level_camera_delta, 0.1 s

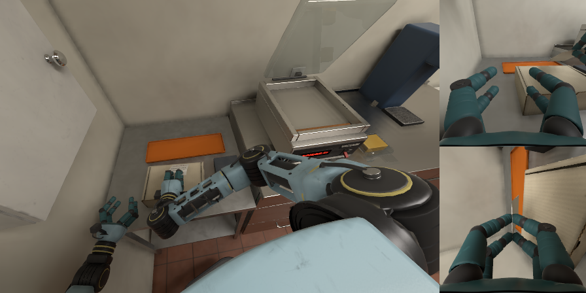R -169 574 327, -8 43 90, 5 90 -43, 0, tips 18 -6 130, 19 5 130, -19 5 130, -19 -6 131. L -357 612 232, 2 5 100, 100 -3 -2, 50, tips 18 33 131, 19 -33 131, -19 -33 131, -19 33 131. Base. Head -31 50. Camera 754, 0 77 64, 100 0 0

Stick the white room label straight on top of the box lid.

R469499498499500501500t500510496i500486492m500485492r500518490 L500500500500500500500t500500500i500500500m500499500r500501500 B500500500 E501500
